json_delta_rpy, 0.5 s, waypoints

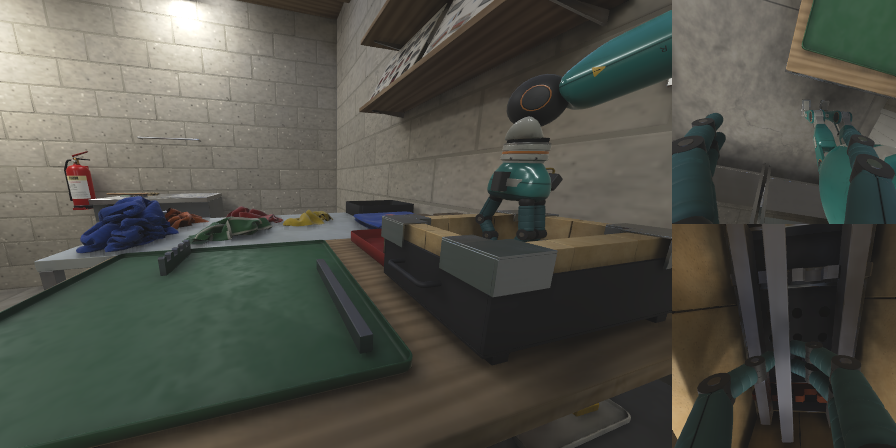R 408 -479 86, 8 -2 -100, -98 20 -8, 11, tips 0 -16 144, 12 12 146, -12 12 146. L 301 364 304, 0 0 -100, 0 -100 0, 126, tips 0 75 145, 12 -74 147, -12 -74 147. Base. Head -26 12. Camera 188 -41 208, 88 -43 -20, -43 -90 0

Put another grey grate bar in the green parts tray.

{"right": {"position": {"x": 5.7, "y": 17.2, "z": 94.3}, "rotation": {"roll": 0.0, "pitch": -0.2, "yaw": 3.0}, "grip": 0.00, "thumb": {"thumb_x": 0.0, "thumb_y": 29.9, "thumb_z": -17.4}, "index": {"index_x": 0.0, "index_y": -25.7, "index_z": -13.4}, "middle": {"middle_x": 0.0, "middle_y": -25.7, "middle_z": -13.4}}, "left": {"position": {"x": -0.2, "y": 0.5, "z": -0.5}}, "base": {"forward": 0.0, "left": 0.1, "turn_left": 0.0}, "head": {"pan": 0.1, "tilt": 0.0}}
